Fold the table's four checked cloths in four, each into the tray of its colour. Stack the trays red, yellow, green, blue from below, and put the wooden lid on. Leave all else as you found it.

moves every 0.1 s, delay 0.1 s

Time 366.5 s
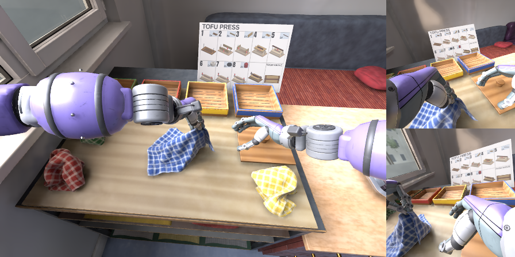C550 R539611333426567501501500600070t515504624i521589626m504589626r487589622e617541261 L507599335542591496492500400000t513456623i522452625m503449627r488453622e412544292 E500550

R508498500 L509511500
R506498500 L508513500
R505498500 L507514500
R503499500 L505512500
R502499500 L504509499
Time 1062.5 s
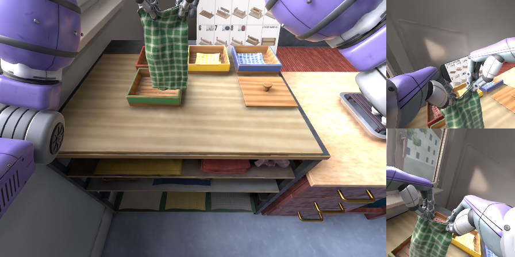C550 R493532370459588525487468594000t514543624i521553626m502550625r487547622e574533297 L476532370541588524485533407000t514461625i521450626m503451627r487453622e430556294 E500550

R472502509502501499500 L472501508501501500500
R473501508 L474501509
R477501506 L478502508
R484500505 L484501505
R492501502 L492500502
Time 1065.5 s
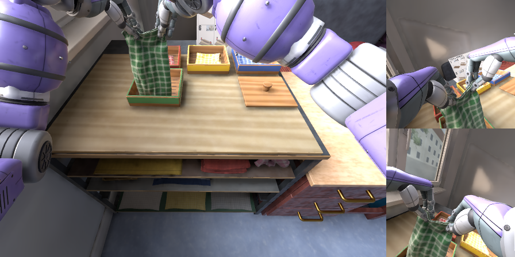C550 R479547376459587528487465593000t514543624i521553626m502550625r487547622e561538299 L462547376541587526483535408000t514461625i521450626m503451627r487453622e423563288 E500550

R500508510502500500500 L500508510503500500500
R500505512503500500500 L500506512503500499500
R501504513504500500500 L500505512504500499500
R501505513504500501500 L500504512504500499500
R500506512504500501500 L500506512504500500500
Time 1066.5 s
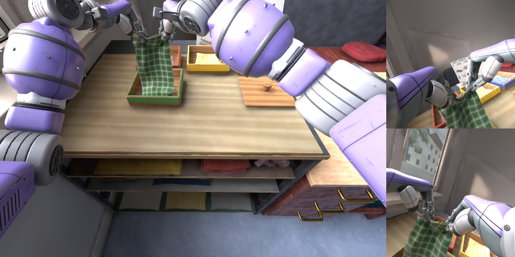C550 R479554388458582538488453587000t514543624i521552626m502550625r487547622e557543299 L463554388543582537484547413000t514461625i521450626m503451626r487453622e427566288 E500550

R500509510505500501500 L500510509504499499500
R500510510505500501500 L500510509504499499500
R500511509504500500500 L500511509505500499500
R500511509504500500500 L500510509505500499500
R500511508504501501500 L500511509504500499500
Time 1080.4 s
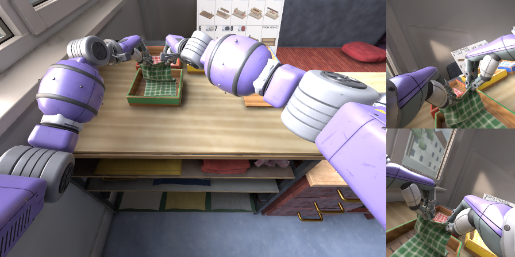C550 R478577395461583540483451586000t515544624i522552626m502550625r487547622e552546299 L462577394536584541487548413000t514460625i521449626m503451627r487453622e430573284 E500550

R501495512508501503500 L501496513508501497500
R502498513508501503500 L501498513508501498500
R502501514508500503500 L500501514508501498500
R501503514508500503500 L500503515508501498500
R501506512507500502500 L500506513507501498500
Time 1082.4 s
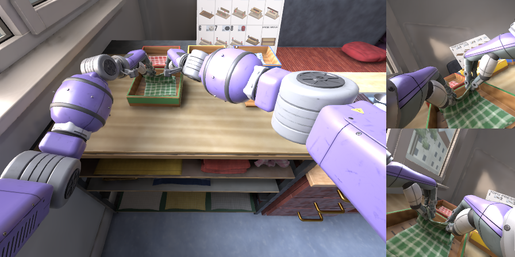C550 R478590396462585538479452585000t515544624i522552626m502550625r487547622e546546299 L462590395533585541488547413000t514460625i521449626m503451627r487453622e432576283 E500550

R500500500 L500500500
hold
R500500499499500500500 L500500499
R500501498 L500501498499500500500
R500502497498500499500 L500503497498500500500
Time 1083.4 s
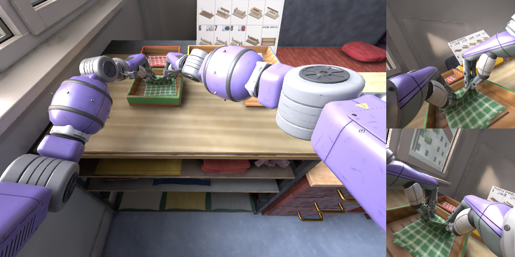C550 R478592392465588531477460588000t515544624i522552626m502550625r487547622e547544299 L462592391532588535487541410000t514460625i522449626m503451627r487453622e431577282 E500550

R500505491496499498500e504494501 L500505491496500501500
R500504491496499499500e504494501 L499504491496500501500
R499503491496500499500e505496500 L499504491496500501500
R500503490497500499500e506498501 L499503490497500500500
R499502490497499499500 L500503490497500500500
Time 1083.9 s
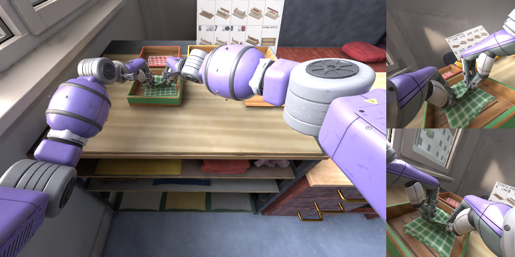C550 R478595387466591524475466591000t515544624i522553626m502550625r487547622e549542300 L461595386530591529487534407000t514460625i522449626m503451627r487453622e429578280 E500550

R500501490 L500500490498500500500
R500501490498500499500 L500501490498500501500
R500501491 L499501491
R499500494 L500500494499500500500
R500500497 L500500497
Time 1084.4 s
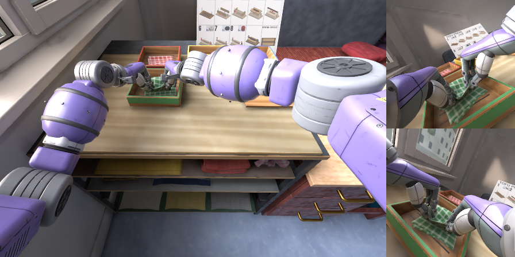C550 R478595383467592522474469591000t515544624i522553626m502550625r487547622e553541300 L461596381530592527487532406000t514460625i522449626m503451627r487453622e428581277 E500550

L500500499
hold
hold
Rt506536479i496474487m503489494r500501500 Lt507460478i497524488m502513492r500499500
Rt503518490i498489495m502498497r500507500 Lt504478490i498510495m501503496r500493501
Rt501496499i499504498m500508499r500513500 Lt502500498i499494499m501491498r500489500
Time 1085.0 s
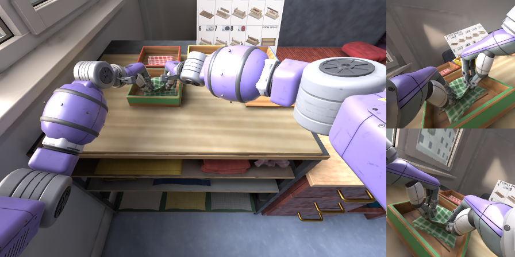C550 R478595382467592522474469592000t515544624i522553626m505551626r487548622e554542300 L461596381530592526487531406000t514460625i521449626m504450627r487452622e427581276 E500550

Rt499487500i499511500m498511499r500511500 Lt501509499i500490499m500488498r500486500
Rt499485501i498510499m499511500r500509500 Lt502511500i501489499m500489499r501492499
Ri499507500r500505500 Lt501511501i501491500m500493500r500494500
Rt500496501i499501500m500502501 Lt500504501i500496501m500498501
Ri500499500 Li500500501
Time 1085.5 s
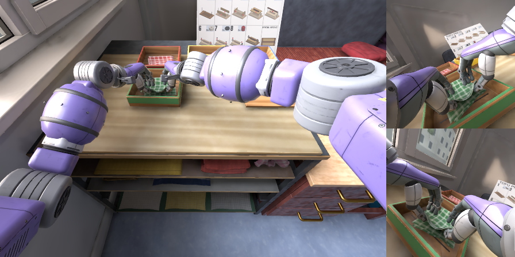C550 R478595382467592522474469592018t515531624i521564626m504563625r487561622e554542300 L461596381530592526487531406016t515469624i521437625m504437625r488439621e427581276 E500550

Rm500499500 Lt500499500m500501500
Rt500501500
Lt500499500
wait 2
R500500498 L500500498
R500500496 L500500496
R500500493 L500500493
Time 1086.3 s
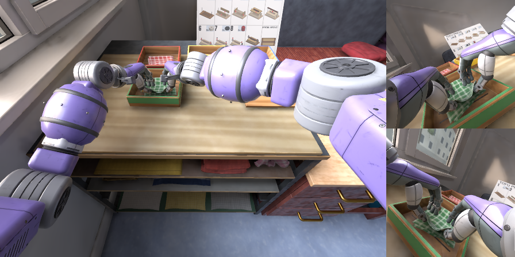C550 R478595382467592522474469591017t515531624i521563626m504562625r487563622e554542300 L461596380530592526487531406016t515469625i521437626m504438625r487437622e427581276 E500550

R500500492 L500500492
R501500492 L500500492
R501500493 L500499493
R500496494 L500495494
R499492494 L500492494
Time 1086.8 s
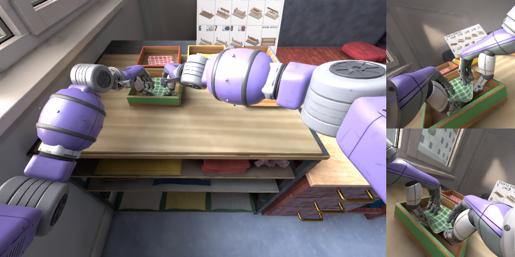C550 R478595378467592522474469591017t515531624i521563626m504562625r487563622e557542299 L461595377530592526487531406016t515469625i521437626m504438625r487437622e426583273 E500550

R500489494 L500490494
R501488494 L500488494
R500486494 L500485494
R500484493t500498500i500501500m500502500r500502500e506488501 L500483493t500502500i500498500m500498500r500498500
R500481492e507486501 L499481492
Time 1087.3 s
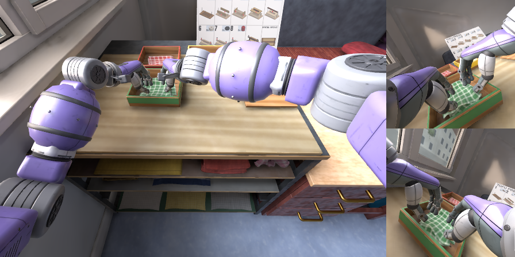C550 R478589375467592522474469591017t515531624i521563626m504562625r487563622e560540299 L461589373530592526487531406016t515469625i521437626m504438625r487437622e424583273 E500550

R502479491e511486499 L498479492
R505475489i500501500e513485499 L495475490
R509472488e516483498 L492472488
R511470487e519481496 L488470486
R513468486e520481495 L486468486
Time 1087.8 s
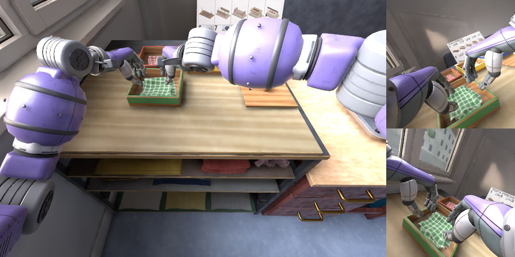C550 R480576369467592522474469591020t515529624i521564626m504564625r487565622e566532299 L459576368530592526487531406020t515471625i521435626m504436625r487435622e421581273 E500550

R513471488e519483494 L487471488
R510479490e514487495 L490479491
R505489495 L494489495
hold
R500500500
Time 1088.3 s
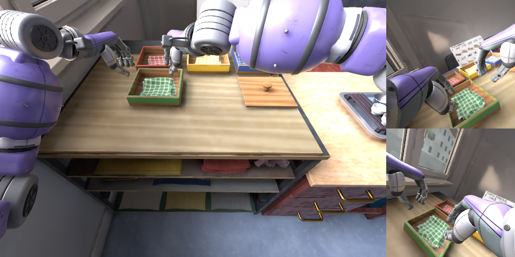C550 R485565364467592522474469591020t515529624i521564626m504564625r487565622e574525296 L453566363530592526487531406020t515471625i521435626m504436625r487435622e415577274 E500550

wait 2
Lt500504501i500494501m500497501r500501500
Lt500517502i501481502m500487502r501512492
Lt500531501i502471501m501472502r502525473
Lt500536498i502466497m502465500r503523457
Lt500527496m502470498r502512458
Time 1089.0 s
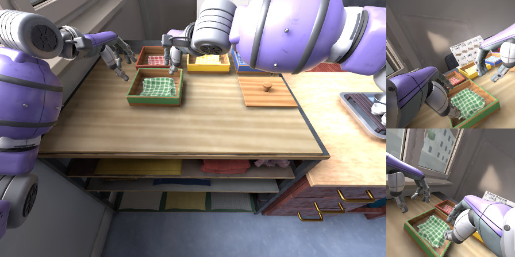C550 R485565364467592522474469591020t515529624i521564626m504564625r487565622e574525296 L454566363530592526487531406049t515485627i522418628m504423627r488448612e415576274 E500550

Li501487497r501500474
Lr500500489
Lr500500494
hold
Ri500501500
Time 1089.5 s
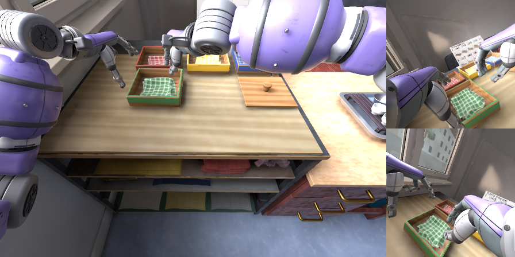C550 R485565364467592522474469592020t515529624i521564626m504564625r487565622e574525296 L454566363530592526487531406096t515512623i524394624m506393625r490460569e415576274 E500550

Rt500494501i501508502m500504501r501498499
Rt500480502i501522502m500516502r501486489
Rt500467501i502531501m501530502r502475469
Rt500465498i502530498m502535500r502477456
Ri502521496m502527498r502490458
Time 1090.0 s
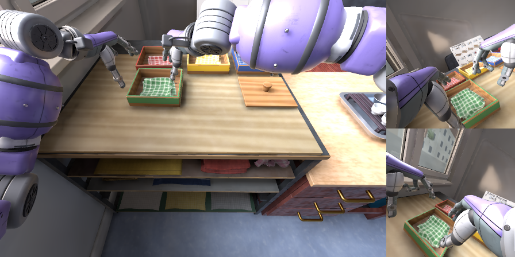C550 R485565364467592522474469591068t515505627i522591628m504586628r489544601e574525296 L454566363530592526487531406096t515512623i524394624m506393625r490460566e415576274 E500550

Rt500488497
Rr500502489
Rr500501496
hold
Ri500503499 B505499500
B516498500
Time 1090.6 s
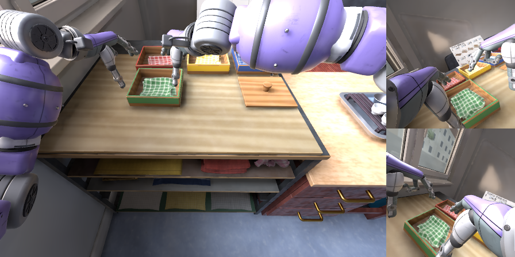C550 R485565364467592522474469591096t515488623i524603625m506606625r490540566e574525296 L454566363530592526487531406096t515512623i524394624m506393625r490460566e415576274 E500550

B531496500
B545494499
B555492499
B560491499
B562491500
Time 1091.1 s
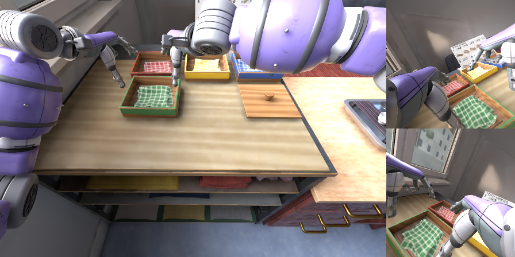C551 R485565364467592522474469592096t515488623i524605625m506606625r490540566e574525296 L454566363530592526487531406096t515512623i524394624m506393625r490460566e415576274 E500550

L500500501 B560492499
B552493499
B542495499
B528496500
B514498500
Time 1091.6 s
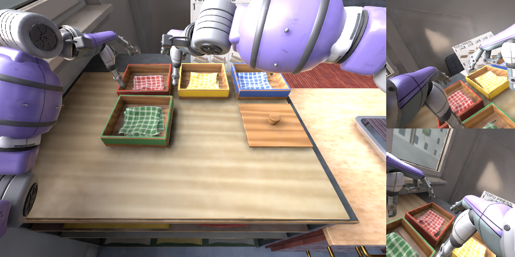C551 R485566364467592521474470592096t515488623i524605625m506606625r490540566e574524297 L453566363530592526487531406096t515512623i524394624m506393625r490460566e416576275 E500550

hold
hold
hold
hold
hold
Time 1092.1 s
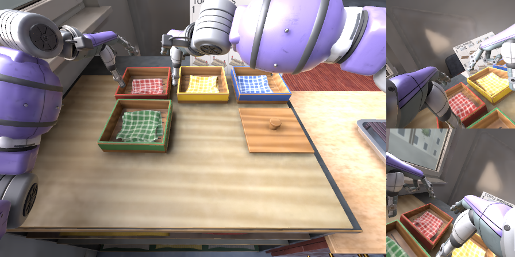C550 R485565364467592522474469591096t515488623i524605625m506606625r490540566e574525297 L454565364530592526487531406096t515512623i524394624m506393625r490460566e416576274 E500550

hold
hold
hold
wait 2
R503501501501498498500t500504501i500496501m500497500 L502501501501502502500t500491502i500507501m500504500
R506502503502496496500t500509502i500490501m500491500 L505502503502504504500t500485502i500513501m500510500
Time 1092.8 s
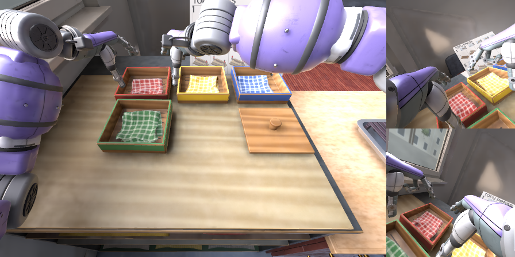C550 R485565364467592522474469592096t515488623i524605625m506606625r490540566e574525296 L454565364530592526487531406096t515512623i524394624m506393625r490460566e415576274 E500550

R510503505503494494500t500511501i500488500m500488500 L508504505503507506500t500483501i500515501m500512500
R512504506504493493500t500513500m500488500 L510505506503509508500t500488500i500512500m500512500
R513505507504492492500t500511500i500492499m500488500 L511505507503509509500t500490500i500512500m500512500
R513506507504492491500t500511500i500489500m500488500 L511505507504509509500t500488500i500512500m500512500
R514505507504492491500t500513500i500487500m501488500 L511505507504510509500t500485500i500512500m500512500
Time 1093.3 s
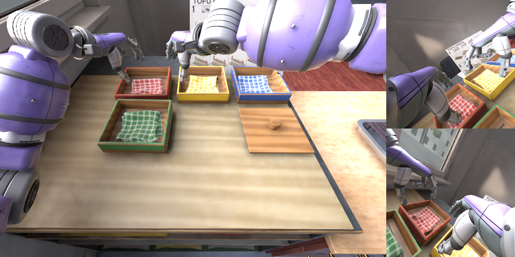C550 R490567367475594523461468586073t515503624i524591625m506591625r490540566e576523296 L457567366523594527472533410067t515493624i524413625m506409625r490460566e416575276 E500550

R514505506504492492500t500512500i500488500m501488500 L511505507504510509500t500488500i500512500m500512500
R513505506505491492500t500511500i500488500m500488500 L512505507504510509500t500490500i500512500m500512500
R513506506505491492500t500509500i500488500m500488500 L512506507504509509500t500491500i500512500m500512500
R513505507504492492500t500509500i500488500m500487500e502491498 L511505507504509508500t500491500i500506500m500512500
R514505506504492491500t500510500i500495500m500494500e502491498 L510505507503510508500t500497500i500505500m500505500
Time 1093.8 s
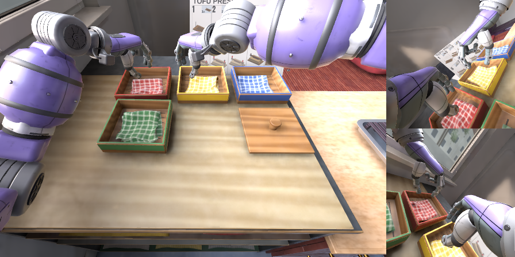C550 R497570370485595528445469577041t515518625i524574625m506574626r490540566e578521294 L462570369513594530453533418034t515477625i524430626m506426625r490460566e418572279 E500550

R513505506504492491500t500505500i500495500m500495500 L511505506504510509500t500497500m501505500
R514506506504492491500t501509498i499494499m500494498r500500499 L511505507504510509500t501495498i499505499m500502499r500500499
R514505507504492492500t500501500i500498500m500498500r499500500 L511506507504510509500t500498500i500501500m500502500
R514506506504492492500t500506498i500498499m500497498r500500499 L511506507504509509500m500501500
R513506506504492491500t501515496i499494498m499494498r500500497 L511505506504509509500i500498500
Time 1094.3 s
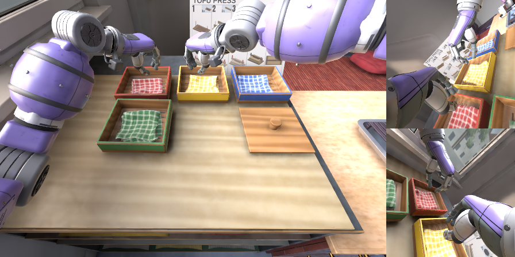C550 R505572374496594534429474565016t516531624i523561625m506561625r490540566e579518294 L468572373503593536433529431016t515468624i523439625m506436625r490460566e421570283 E500550

R513506506505491491500t500501500i501500500m500501500r501500500 L511505506504510509500i500499500
R513505506504491492500t500504499i500498500m500498500r500500499 L510505506504510509500
R514506506504492492500t499491503i501505502m500505502r500500502 L511506507503510509500
R514506506504492491500m500503501 L511506507503509509500r500500501
R513506506505491491500 L511506507504509508500
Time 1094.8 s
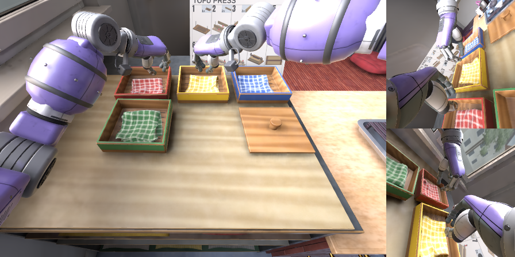C550 R512575377504591540417481552009t515536623i524560625m506560624r490540565e580519293 L473575377495590542418521446018t515470625i524437625m506436625r490460566e424567286 E500550

R513505506505491491500i500501500e501502500 L511506506504510508500
R514505506504492492500 L511505506504510509500
R514506506504492492500 L510505506504509509500
R514507506504492491500 L511506507504509509500
R514506507505492491500 L511505507504510509500
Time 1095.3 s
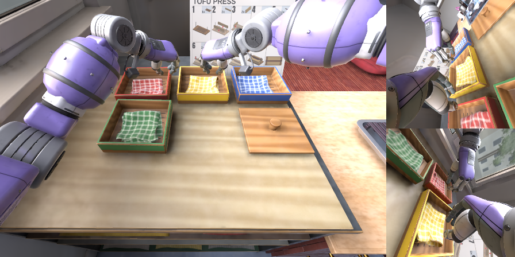C550 R519579380511587548408491537018t515530625i524563625m506563625r490540566e582522293 L479579381489586550408510462018t515470625i524437625m506436625r490460566e428564289 E500550

R514506506504492492500 L510506506504510509500
R514506506504491491500 L510506506504510509500
R514506506504491491500 L511506506503509509500
R514506506505492492500 L511506506503509508500
R513506506504492492500 L510505506504509508500
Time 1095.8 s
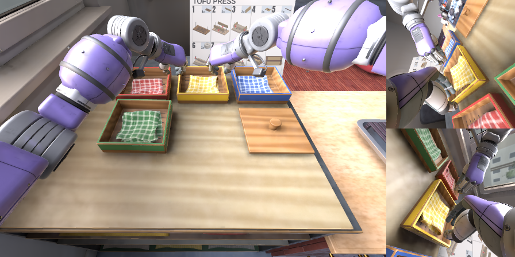C550 R527582384516581557403504522018t515530625i524563625m506563625r490540566e583526293 L484582384485580558402497479018t515470625i524437625m506436625r490460566e433561293 E500550

R511504505503494493500 L507505505503508507500
R508503503503495495500 L506503504502506505500
R505501502 L503501502501503503500
hold
hold
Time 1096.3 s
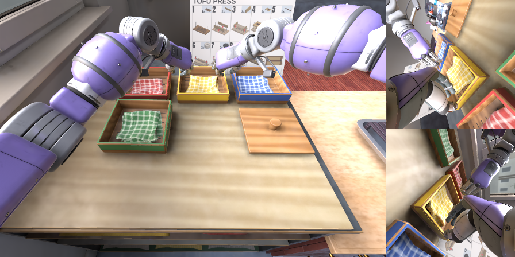C550 R532583386518575563402513513018t515530625i524563625m506563625r490540566e584528292 L488583387484576563401487491018t515470625i524437625m506436625r490460566e437559295 E500550

L500501500
hold
hold
R500502500 L500501500
R500504501500500499500 L500503501
R500506502 L500505502
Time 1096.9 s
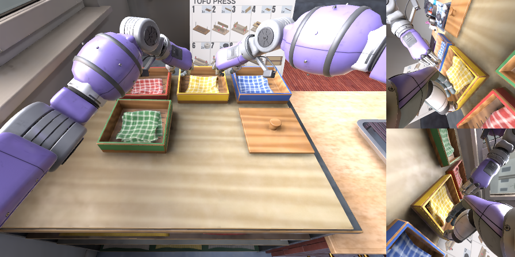C550 R532583386518575563402513513018t515530625i524563625m506563625r490540566e583528293 L488584387484576563401487491018t515470625i524437625m506436625r490460566e437559295 E500550

R500506502 L500506502
R499505502 L500506501
R500505502 L501506501
R500506501 L500506502
R500506501 L500506502
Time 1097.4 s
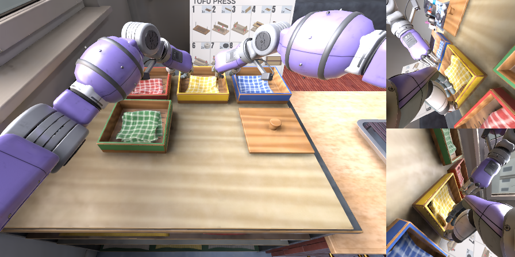C550 R532586387519575563402514513018t515530625i524563625m506563625r490540566e582530293 L488586388484576563401487491018t515470625i524437625m506436625r490460566e438560294 E500550

R500505502 L500505501
R500506502 L500505501
R500506501 L500505502
R500506501e497499502 L500506502
R500506501e497500502 L500506501
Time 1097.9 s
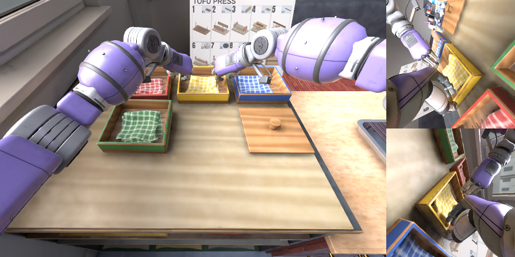C550 R532589388519575563402514513018t515530625i524563625m506563625r490540566e581532294 L488589389484576563401487491018t515470625i524437625m506436625r490460566e439560294 E500550

R500505501 L500506500
R500506500 L500506500501500500500
R500506500 L500506500
R500506500 L500506500
R500506500 L500506500
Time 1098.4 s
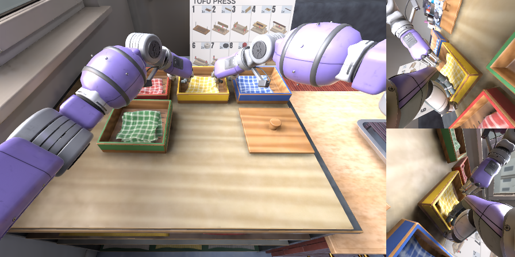C550 R532593388519575563402514513018t515530625i524563625m506563625r490540566e580533294 L488592389484575564401487490018t515470625i524437625m506436625r490460566e439562294 E500550

R500506500 L500506500
R500506500 L500506500
R500504500 L500505500
R500503500 L500503500
hold
